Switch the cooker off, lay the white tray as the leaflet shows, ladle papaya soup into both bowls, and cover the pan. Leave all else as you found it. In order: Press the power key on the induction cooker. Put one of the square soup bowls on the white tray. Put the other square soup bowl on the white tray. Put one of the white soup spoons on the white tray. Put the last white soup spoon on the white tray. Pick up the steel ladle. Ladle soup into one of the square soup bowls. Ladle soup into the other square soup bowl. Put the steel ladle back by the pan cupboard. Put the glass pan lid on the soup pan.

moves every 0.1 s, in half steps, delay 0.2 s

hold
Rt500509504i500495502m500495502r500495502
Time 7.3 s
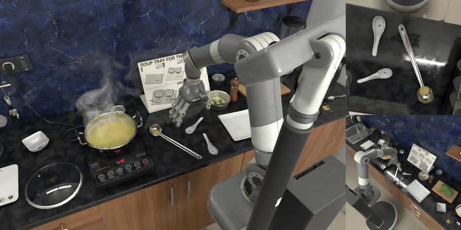C540 R515706498500600500414500450152t500408676i530590678m500590678r470590678e552589421

Rt500540512i500476509m500476509r500476509
Rt500581510i500449513m500449513r500449513
Rt500612491i500436509m500436509r500436509
Rt500603474i500443502m500443502r500443502
hold
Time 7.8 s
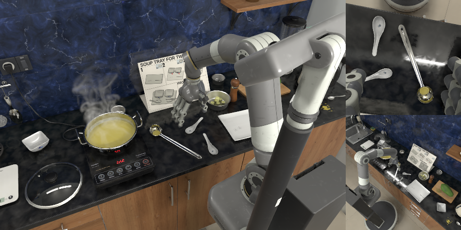C540 R515706498500600500414500450127t500427684i530577684m500577684r470577684e552589421

Ri500489499m500494500r500489499
Rt500518489i500498499m500486498r500498499
Rt500510493i500495490m500473488r500495490
Rt500493498i500493470m500470468r500493470
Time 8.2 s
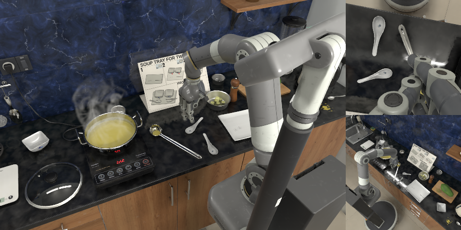C540 R515706498500600500414500450000t500520676i530515689m500535692r470515689e552589421

Rt500486498i500501450m500478448r500501450
Rt500480501i500508456m500482451r500508456
Rt500480504m500478461
Rt500492500i500505492m500490476r500505492
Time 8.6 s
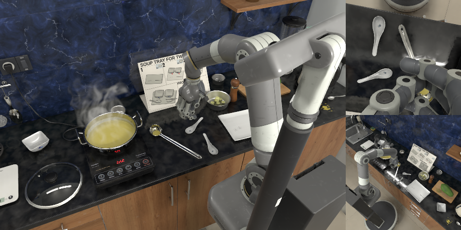C540 R515706498500600500414500450000t500522670i530504659m500536676r470504659e552589421

Rt500492500i500503497m500500492r500503497
Rt500497498m500501496
R490498494t500496502
R474496484500502500500t500498502m500499499
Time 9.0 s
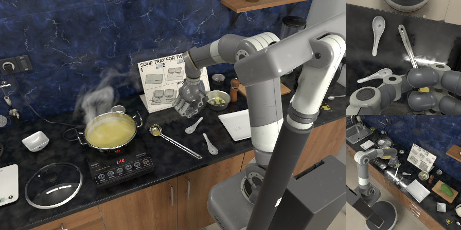C540 R515706498500600500414500450000t500503673i530513633m500516634r470513633e552589421

R450496470500504500500
R428498455500504500500
R414506445500504500500
R410516443500506500500m500499500
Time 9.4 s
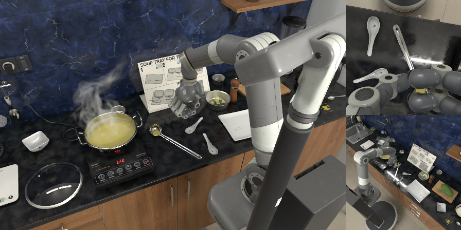C540 R509706495500600500413500451000t500499675i530514632m500516633r470514632e551589419

R408524443500506500500t500501501m500499499
R408528443500506500500
R410536443500506502500
R414542445500504502500m500499500
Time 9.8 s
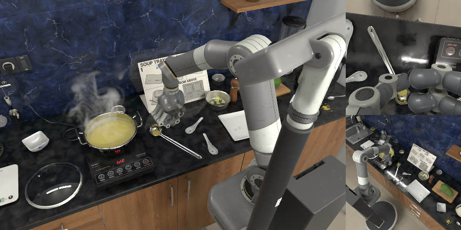C540 R490709483501600500411500455000t500499675i530514632m500515633r470514632e545590418

R420546449500504502500
R426548453500506502500
R442544464e454522498
R462532476500502502500
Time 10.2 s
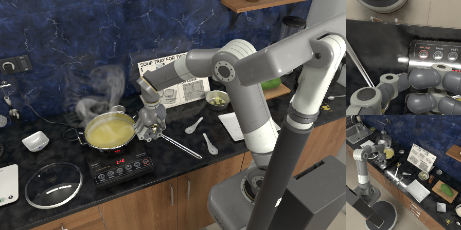C540 R471718470501600500409501458000t500500676i530514632m500514632r470514632e535594419

R480518488
hold
hold
hold
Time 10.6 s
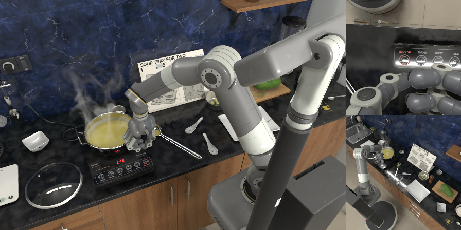C540 R462725464501600500408501461000t500500676i530514632m500514632r470514632e527598418

hold
R500506500
R500516500
R502530500
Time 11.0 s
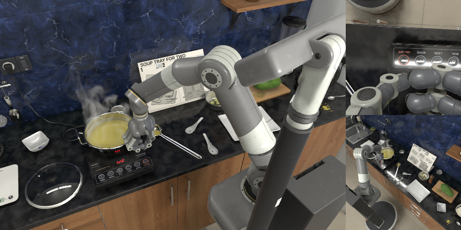C540 R462725464500600500408500461000t500500676i530514632m500514632r470514632e527598418

R502540502
R500552502
R500558502
R500556502
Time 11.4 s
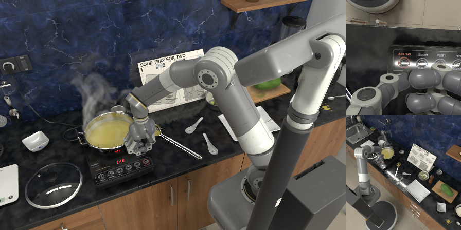C540 R462730464500600500408500461000t500500676i530514632m500514632r470514632e524600420

R500550500
R502538498
R502526500
R500518500
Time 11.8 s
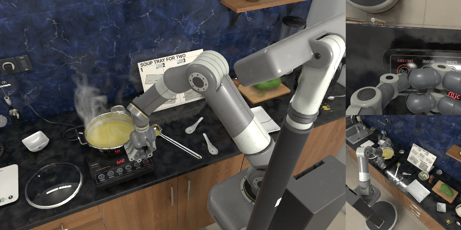C540 R462744465500600500408500461000t500500676i530514632m500514632r470514632e518605424

R500514500
R500516500
R498516498
hold
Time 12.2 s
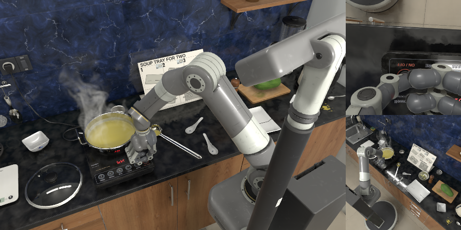C540 R462747465500600500408500461000t500501675i530514632m500514632r470514632e517606425

R496514498t500497502
Rt500497503
Rt500496503
Rt500496504
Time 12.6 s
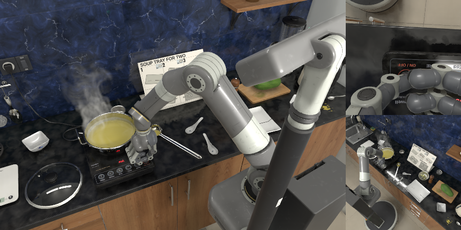C540 R462747465500600500408500461000t500502674i530514632m500514632r470514632e517606425

R496506498t500495504
R496496498
R498472498t500495504
R500444500t500496503
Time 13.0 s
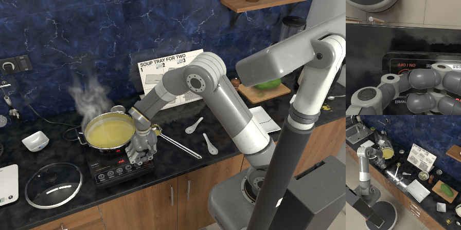C540 R462747465500600500408500461000t500502675i530514632m500514632r470514632e517606425

R502422500t500499500
R500416500t500502498e532468472
R500426500
R500440500t500502498
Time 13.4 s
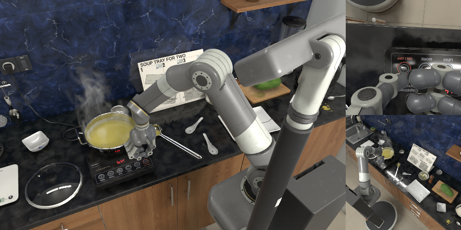C540 R462739465500600500408500460000t500497679i530514632m500514632r470514632e522602422

R500460500t500501499
R500476500
R498490500
hold
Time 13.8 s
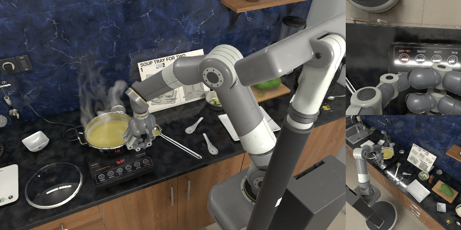C540 R462724465499600500408499460000t500500676i530514632m500514632r470514632e528597418

hold
hold
Ri500500501m500500501r500500501
Rt500487506i500504514m500504514r500504514
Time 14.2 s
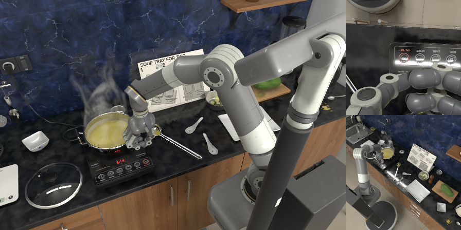C540 R462722465500600500408500461000t500500676i530514632m500514632r470514632e528597418

Rt500457510i500524537m500525537r500524537
Rt500432506i500556544m500556544r500556544
Rt500430498i500567529m500567529r500567529
Rt500442490i500547509m500546509r500547509
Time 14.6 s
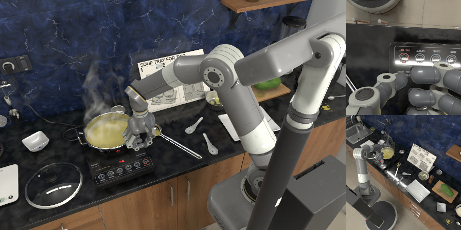C540 R462722465500600500408500461010t500487682i530521650m500520650r470521650e528597418

Rt500464490m500520499
Ri500509498m500509498r500509498
Rt500493497
R504498502500502500500
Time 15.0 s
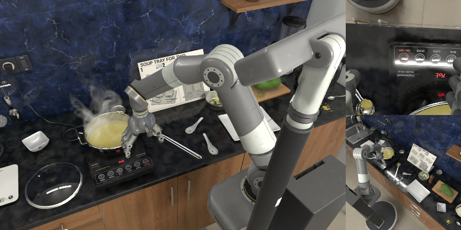C540 R462722465500600500408500461146t500414679i530585679m500584679r470585679e528597418

R518488510500506500500
R534478520500512498500m500501500
R560466534502522498500
R580458549502528498500
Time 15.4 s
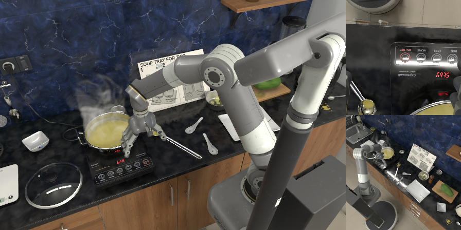C540 R463721466500600500407500462152t500408676i530590678m500590678r470590678e530596418

R592458557502532498500
R598464561502534496500
R598470561502534496500
R600474561502534496500
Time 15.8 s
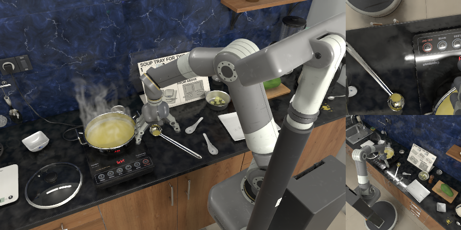C540 R479712476501600502402501481152t500407676i530590678m500591678r470590678e539591416

R602476563502534496500
R602480563504534496500
R602484563504532496500
R602488563504532498500
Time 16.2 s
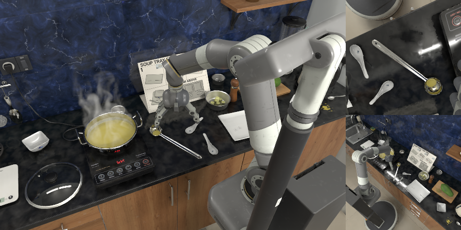C540 R501706489503600502400503508152t500407676i530590678m500591678r470590678e547589417

R604492563504534498500
R604494563504534498500e502506518
R602498563504534496500
R600500563506534496500
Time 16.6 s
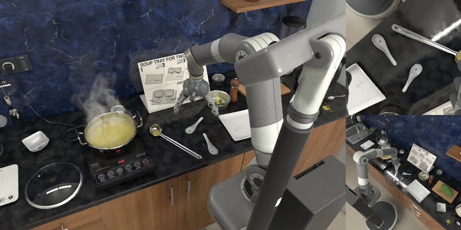C540 R524703503505600504406504533152t500407676i530590678m500591678r470590678e552588419

R603504565506534498500
R603508565506532498500
R604514563506532498500
R600518561506532498500
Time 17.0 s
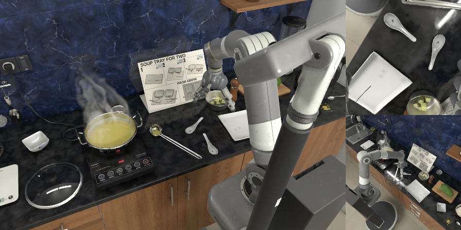C540 R546703518508600505418504557152t500407676i530590678m500591678r470590678e552591426

R594524557506532500500
R584528553506528500500
R564526541506522498500
R542518526504514498500
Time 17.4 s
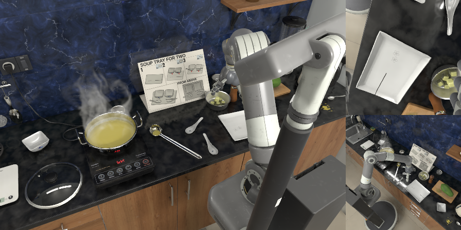C540 R566707530510599506432502573152t500407676i530590678m500591678r470590678e552596438

R518508510504506500500
R504502502
hold
hold
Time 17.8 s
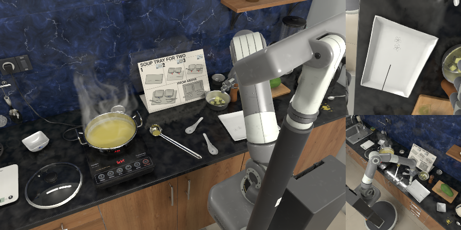C540 R579712538511599507444500583152t500407676i530590678m500591678r470590678e552600446

hold
hold
R524492508500498498500t500509500i500491500m500492500r500491500
R550486520502496498500t500512500i500488500m500488500r500488500e510506514
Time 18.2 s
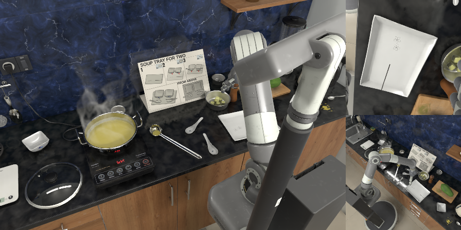C540 R578712538511599508444500583152t500407676i530590678m500591678r470590678e552600445

R580486533504492498500t500511500i500489500m500489500r500489500
R600490539506490496500t500509499i500491499m500490499r500491499
R612498543506490496500t500507500i500496500m500496500r500496500
R614506547506488496500i500497500m500496500r500497500
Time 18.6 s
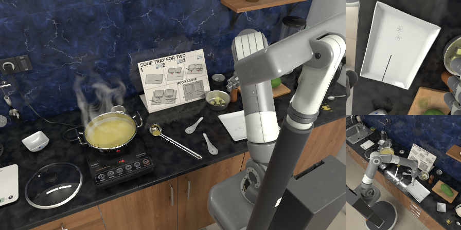C540 R588709542512599510441499581138t500418676i530578678m500579679r470578678e555601448

R616514547506488494500t500503502i500496501m500497501r500496501
R614518545506488494500t500498500i500498500m500498500r500498500
R612524543508488496500t500503500i500497500m500498500r500497500
R612528545508490496500t500515501i500492501m500492501r500492501
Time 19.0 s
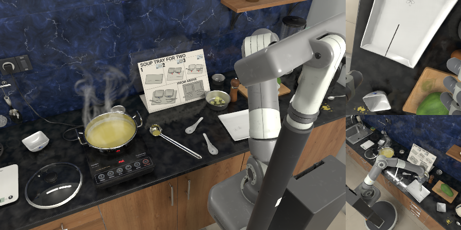C540 R613710552514598514434499575126t500424677i530573678m500573679r470573678e566607458

R612532545508490494500t500502500i500499500m500499500r500499500e558550542
R608536545508488494500t500497498i500503499m500502499r500503499
R608540543508488494500t500494498i500505499r500505499
R608544543508488494500
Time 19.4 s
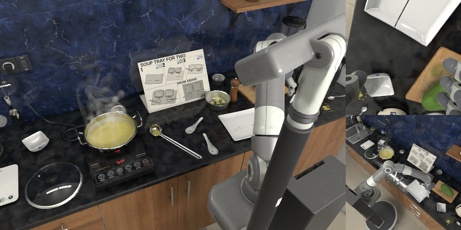C540 R638716562516597520428498569113t500432678i530567679m500568679r470567679e579617468

R606550543508488492500
R602554543508490492500m500501500
R596558539508490494500
R588560535508490494500t500499500
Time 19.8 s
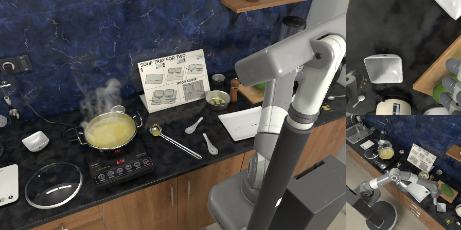C540 R662726572518595525422499562123t500426676i530572678m500572678r470572678e596632476

R568552529506492494500
R544538520506494496500
R518520512
R504506504
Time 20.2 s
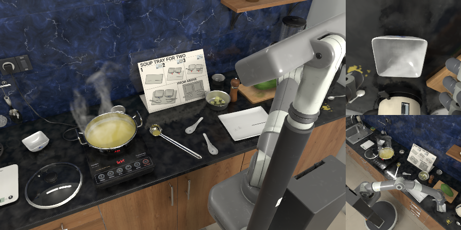C540 R681738579520594529418500557124t500426676i530572678m500573678r470572678e611653480

R498498502502500498500
hold
hold
R498512500498500500500
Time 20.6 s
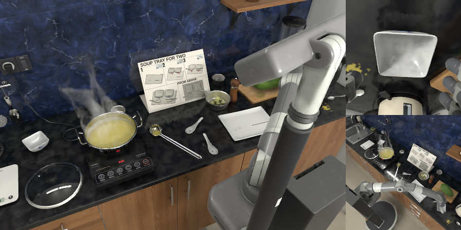C540 R684741580520593531417500556124t500425676i530572678m500573678r470572678e614656480

R496528500498502502500
R496542500498502502500
R498548500
R500546498
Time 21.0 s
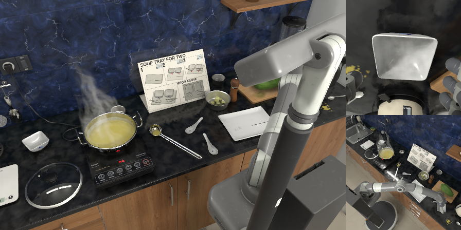C540 R683744580520593530417500556124t500425676i530572678m500573678r470572678e614658480

R500540498
R500528500
R498516500
R500506500
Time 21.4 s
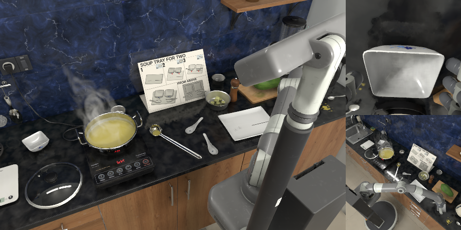C540 R683754580520593530417500556124t500425676i530572678m500573678r470572678e615664481

hold
R500500500
Rt500505500i500496500m500495500r500496500
Rt500513500i500488500m500488500r500488500
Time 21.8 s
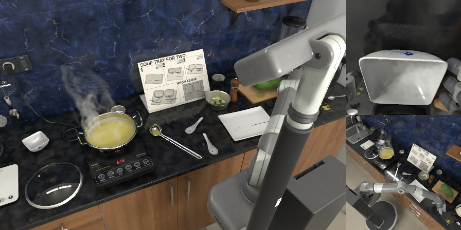C540 R683756580520593530417500556124t500425676i530572678m500573678r470572678e615665481

Ri500488500m500488500r500488500
Ri500488500m500488500r500488500
Rt500505500i500488500m500488500r500488500
Rt500496500i500488500m500488500r500499500
Ri500501500m500501500r500499500
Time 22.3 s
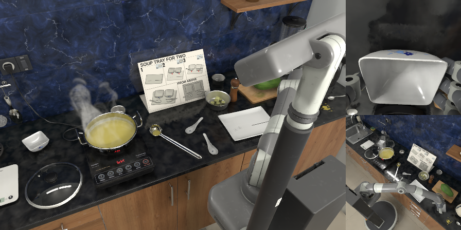C540 R683756580520593530417500556101t500436676i530560678m500560678r470560678e615665481

Rt500504501i500502500m500501500r500498500
Rt500512501i500501500m500500501r500495500
Ri500497500m500495500
Rt500514500i500492500m500489500r500489500
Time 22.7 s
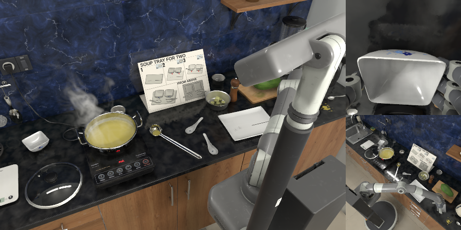C540 R683756580520593530417500556100t500432676i530553678m500555678r470558678e615665481

Ri500492500m500488499r500487500
hold
Ri500494500
Rm500490500r500489500
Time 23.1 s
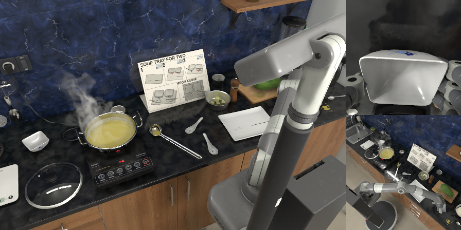C540 R683756580520593530417500556095t500437676i530552678m500555678r470558678e615665481

R500498500
R500488500
R500476500
R496456498500504502500
R492444496500510504500
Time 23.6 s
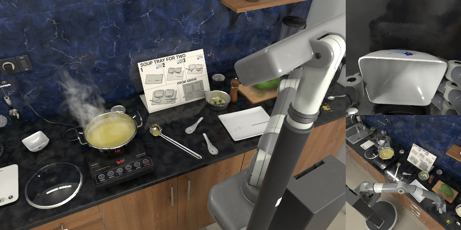C540 R683755580520593530417500556095t500436676i530551678m500554678r470557678e615665481

R486452496500522508500
R478474492502534514500
R474484492502540518500
R474484490502542520500
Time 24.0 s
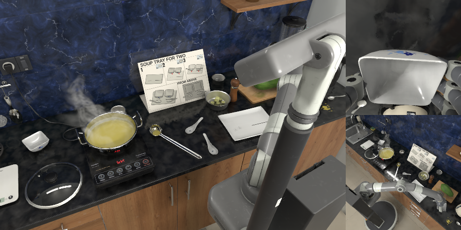C540 R681745580519594528425496566095t500436676i530551678m500554678r470557678e613659481

R470484490502544520500
R468486490502546520500e478488506
R468488490500548518500
R466490488498550520500
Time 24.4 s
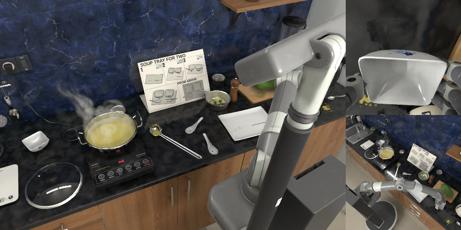C540 R675742578514596525448486584095t500436676i530551678m500554678r470557678e610655481

R464488486498554520500
R462488486498556520500
R460490488498556520500
R460492488496556520500
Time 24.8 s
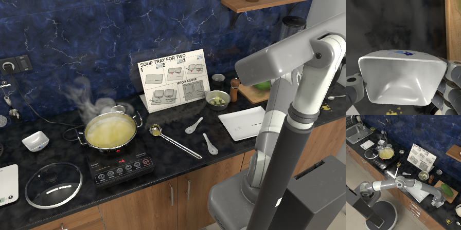C540 R667739575508598520493481598095t500436676i530551678m500554678r470557678e605653482

R460494486496558520500
R460494486494558518500
R460492486494556516500
R460494488492556516500
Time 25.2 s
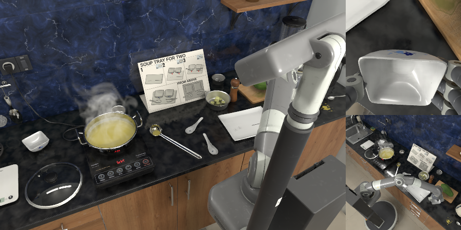C540 R658738572501599515539486591095t500436676i530551678m500554678r470557678e600650483

R460496488492558516500
R462500486490558516500
R460498486488558516500
R460500486488558514500
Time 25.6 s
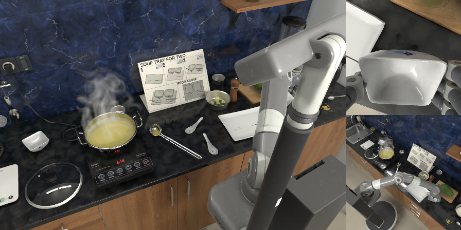C540 R649737569495599510575497566095t500436676i530551678m500554678r470557678e595648484

R460500488488556512500
R460500486486556512500e472506506
R460502486486558512500
R460504488484558510500
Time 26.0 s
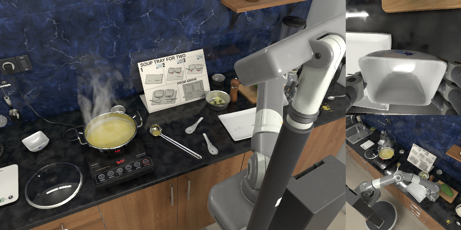C540 R640737565488599505596510526095t500436676i530551678m500554678r470557678e591648485

R462502488484556510500
R460504486482556510500
R460506486482558510500
R462508488480556508500
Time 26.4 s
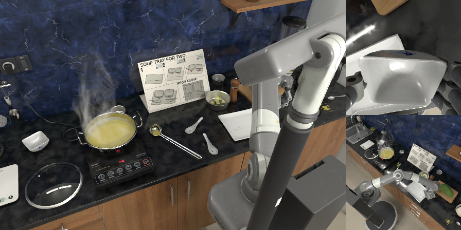C540 R631737562482598500596518481095t500436676i530551678m500554678r470557678e585649486

R464508488480552506500
R466510488480552506500
R466510490482548506500
R470510490482544504500
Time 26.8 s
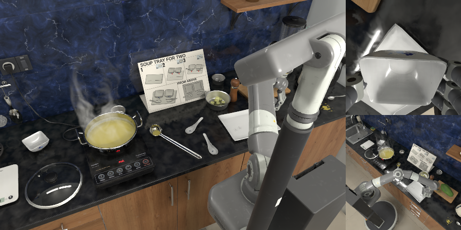C540 R624739560476597495581517444095t500436676i530551678m500554678r470557678e581651487

R472512490482542504500
R472512490482542504500
R476510492484536502500
R480508492486530502500e486518506
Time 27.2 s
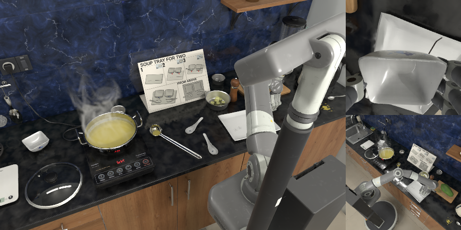C540 R616742557470595491552509415095t500436676i530551678m500554678r470557678e577653488

R484506494490522502500
R490504498494512502500
hold
hold
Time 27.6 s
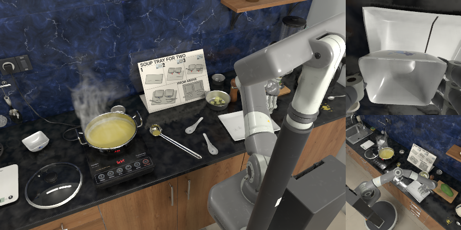C540 R612744556466594489533501405095t500436676i530551678m500554678r470557678e574656489

R500500500500500500500
hold
R500502498
R496512498
R492522498
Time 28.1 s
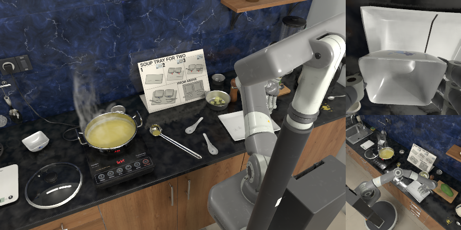C540 R612744556466593489532500405095t500436676i530551678m500554678r470557678e574657489

R492534500
R496538500
R500534500
R500524500
